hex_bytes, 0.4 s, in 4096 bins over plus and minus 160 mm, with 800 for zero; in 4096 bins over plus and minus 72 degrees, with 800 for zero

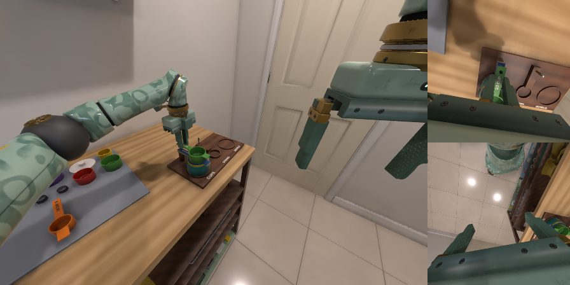R 188 133 149, 0 100 0, -99 0 15, 110. L -117 305 451, 0 100 0, 58 0 81, 17. Base. Camera 411, 0 55 83, 100 0 0

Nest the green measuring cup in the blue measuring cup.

8008008008008008000007FE80187A800800800FFF800800800
